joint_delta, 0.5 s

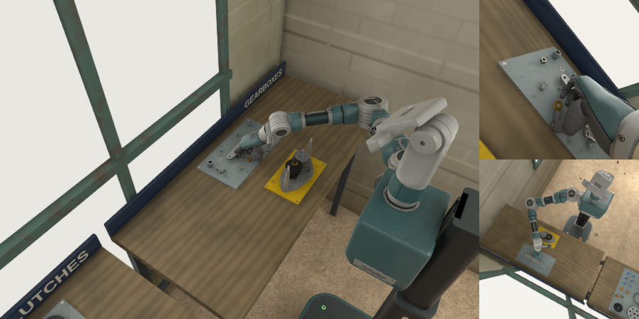R joints 69 57 -82 96 63 -47 25, 602 -211 11, -1 0 -100, 94 34 -1, 18, tips 17 24 107, 17 69 108, 6 43 74, -10 40 66, -21 39 60. Torso joints 649. Base. Camera 64 644 1091, 39 -56 -73, -82 -57 0

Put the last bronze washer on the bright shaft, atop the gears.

R500500500500500500500490t501506500i501491500m500500499r500500500l500500500 B500500500
